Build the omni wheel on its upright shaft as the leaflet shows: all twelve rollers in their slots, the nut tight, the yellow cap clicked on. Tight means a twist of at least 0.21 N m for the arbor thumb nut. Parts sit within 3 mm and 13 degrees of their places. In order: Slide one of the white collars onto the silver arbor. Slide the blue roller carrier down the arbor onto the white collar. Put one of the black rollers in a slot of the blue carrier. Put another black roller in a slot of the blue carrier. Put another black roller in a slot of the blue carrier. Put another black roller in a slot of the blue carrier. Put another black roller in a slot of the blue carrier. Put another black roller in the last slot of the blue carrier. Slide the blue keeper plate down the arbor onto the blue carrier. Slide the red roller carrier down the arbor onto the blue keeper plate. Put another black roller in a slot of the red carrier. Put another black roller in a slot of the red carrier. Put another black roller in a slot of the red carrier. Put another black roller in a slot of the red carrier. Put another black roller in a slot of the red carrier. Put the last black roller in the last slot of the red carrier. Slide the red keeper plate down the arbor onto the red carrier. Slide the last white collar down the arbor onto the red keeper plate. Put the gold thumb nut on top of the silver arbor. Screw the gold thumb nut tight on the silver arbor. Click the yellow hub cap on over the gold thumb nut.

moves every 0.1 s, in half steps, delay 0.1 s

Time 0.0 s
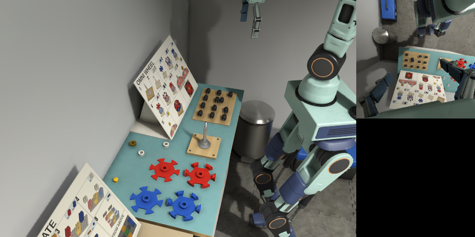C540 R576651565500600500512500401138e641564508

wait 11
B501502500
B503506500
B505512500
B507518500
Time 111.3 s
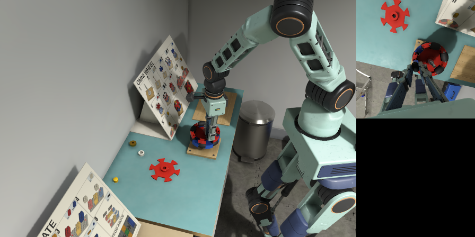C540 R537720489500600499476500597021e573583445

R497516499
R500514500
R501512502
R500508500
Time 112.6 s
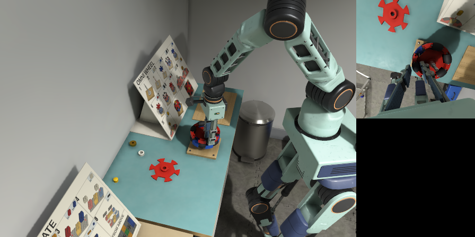C540 R536724489500600499476500597031e569585446

R500478500
R505460504500496500500
R529456524500490500500
R551464549500482500500
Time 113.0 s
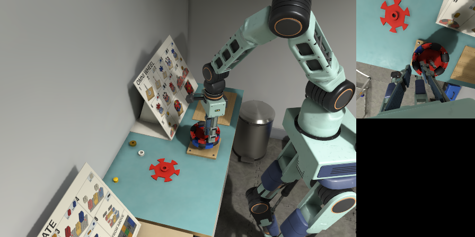C540 R537720489499600500475500597031e573583445

R551488572500474500500
R540512588502470499500
R524522600501466497500
R512522603501466497500
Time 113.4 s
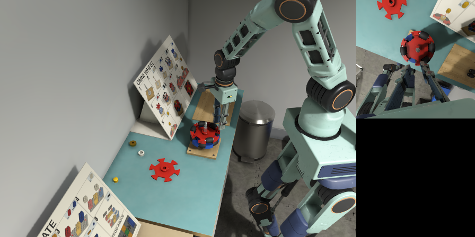C540 R547717504499600500458500591031e576578456

R507520604502466499500
R504520603501466502500
R501520605501466502500
R502522607503466501500
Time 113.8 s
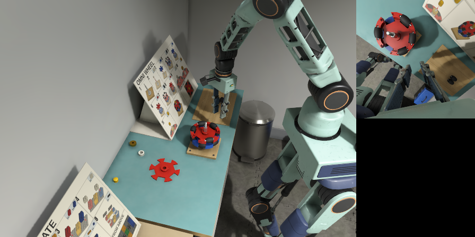C540 R549721526500600499436500577031e568584474

R503522604502468499500
R502520602500468500500
R500520603501466502500
R501520605501466502500
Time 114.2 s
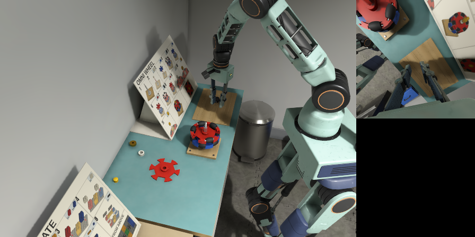C540 R549726549500600499419501558031e563592491

R501522605501468502500e494546571
R502522602503468501500
R502522595503474501500
R501520579501482502500
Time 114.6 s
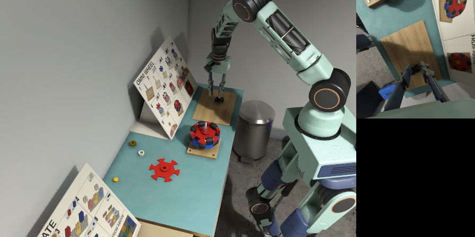C540 R550731573500600499406501535031e562603508

R499520557501490502500
R499516533
R499508514
R500502504
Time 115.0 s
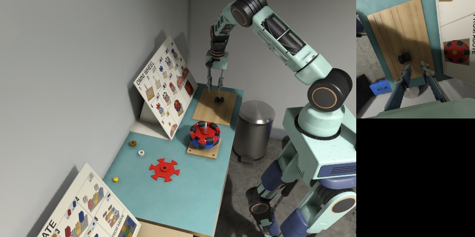C540 R550735586500600499404500527031e563611518

hold
hold
R499516498
R501530497
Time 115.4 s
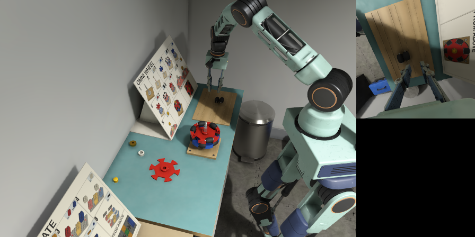C540 R550735586500600500404500527031e563611518

R502532499
R500522500
R496512490
R496504482
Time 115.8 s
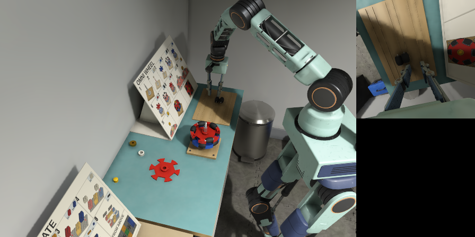C540 R550741586500600500404500527031e562615520

R494500478
R494500478
R493500476
R493498476
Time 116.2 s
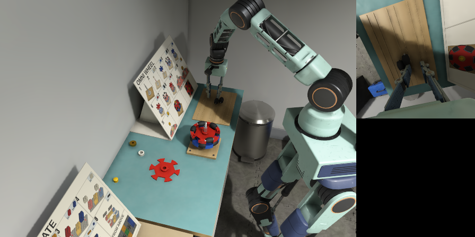C540 R549742582500600500404500527031e561613518

R496500482
R497498488
R498482492500500500500
R501466495
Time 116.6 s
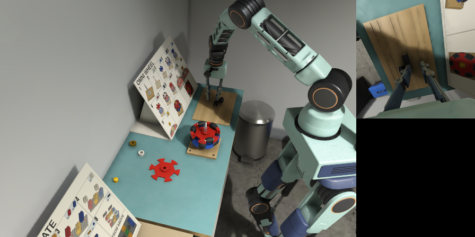C540 R548741578500600500404500527031e561611515

R509468476
R518482456
R516492457
R512496469
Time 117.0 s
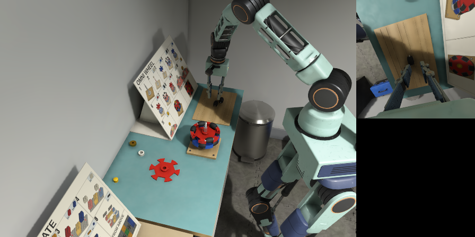C540 R550736572499600501404499527031e562604510

R505500485
hold
hold
R500500500
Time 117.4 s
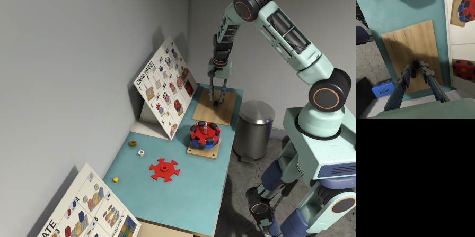C540 R551735568499600501404499527031e563602508

R500502500
R498514501
R498526504500502500500
R499528503
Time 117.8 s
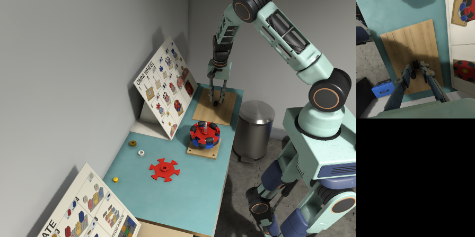C540 R551737568500600500404500527031e563603509

R500522500
R500512500
hold
hold
